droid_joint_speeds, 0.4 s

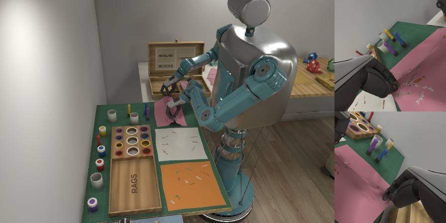R joints -18 48 -8 130 15 -61 39, 344 -307 833, 0 0 -100, 100 -1 0, 0, tips 11 53 117, 20 38 120, 4 65 123. L joints 43 -5 -88 90 1 -95 87, 353 -109 818, -1 0 -100, -100 1 1, 0, tips 15 -39 123, 21 -54 125, 4 -54 125. Torso joints 346. Base. Camera 611 1032 1696, -15 -79 -59, -99 16 4

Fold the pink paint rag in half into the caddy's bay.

[0.01, 0.10, 0.11, 0.20, 0.14, -0.20, 0.04, 1.00, 0.000, 0.000, 0.000, 0.000, 0.000, 0.000, 0.000, 0.000, 0.000, 0.12, -0.01, 0.07, 0.20, 0.12, -0.22, -0.04, 1.00, 0.000, 0.000, 0.000, 0.000, 0.000, 0.000, 0.000, 0.000, 0.000, -0.001, 0.000, 0.000, 0.000]
